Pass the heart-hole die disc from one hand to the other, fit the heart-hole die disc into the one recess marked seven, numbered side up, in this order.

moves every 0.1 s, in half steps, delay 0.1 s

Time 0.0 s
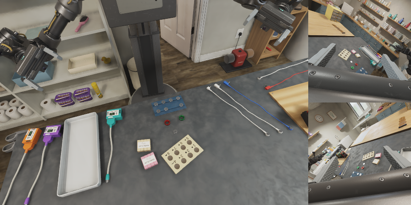C552 R410581348582507444446543427110e343612436 L585578375433507427429468562110e627596486

hold
R506504498500500502500
R518510496500498504491
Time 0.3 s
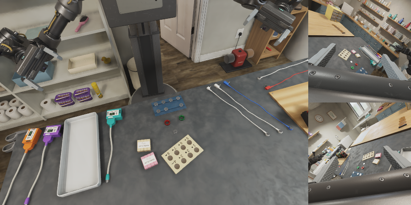C552 R410581348582507444446543427110e343612436 L585578375433507427429468562110e627596486

R542524491502496510500
R566540486504494516493
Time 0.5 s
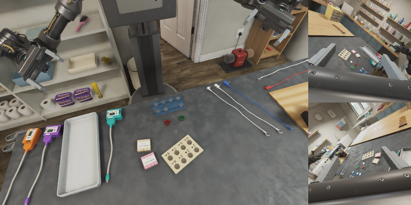C552 R412582347583509444446542427101e343612435 L585578375433507427429468562110e627596486

R584550482503494522500
R593556480503492524492
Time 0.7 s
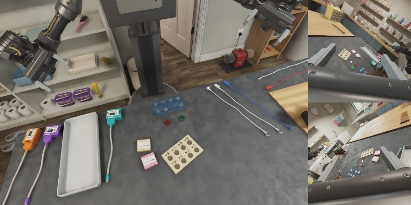C552 R419587346583515446445539426094e344612431 L585578375433507426429468562110e627596486

R597558480503492524500e548508431
R597558480503492524493e556508429
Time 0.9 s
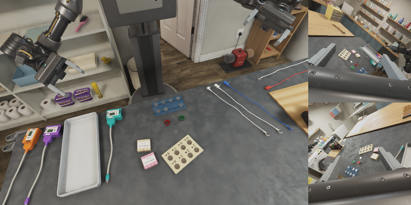C552 R429593344583522449444535425086e348612425 L585578375433507426429468562110e627596486

R599560480503492526500e562506430
R597560480503492526492e566502430
